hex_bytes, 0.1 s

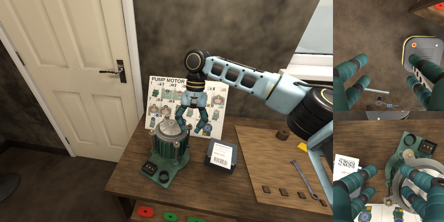R 86 347 392, -5 97 -23, -98 0 19, 30, tips 19 -23 131, 19 24 131, -19 27 131, -19 -29 131. L -437 335 89, 0 100 0, 98 0 18, 56, tips 19 36 131, 19 -36 131, -19 -37 131, -19 36 131. Base. Head -10 35. Camera 576, 0 58 81, 100 0 0

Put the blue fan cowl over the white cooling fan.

8386FC841800800800BAD8008008008008008008008008008008008008008008008008008007F4800800800800800800800800800800800800800800800800800
